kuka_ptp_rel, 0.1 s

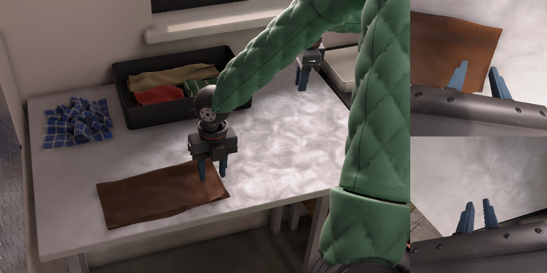R joints 103 12 -92 90 -78 91 -14, 745 167 143, 0 0 -100, 100 3 0, 18. L joints 142 -15 147 129 52 38 -55, 554 420 21, -5 1 -100, 21 -98 -2, 41. Torso joints 550. Camera -356 519 943, 75 -7 -66, -9 -100 0

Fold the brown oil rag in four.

L: PTP_REL {A1 -0.32, A2 -0.11, A3 0.21, A4 0.10, A5 0.32, A6 -0.65, A7 -0.01}
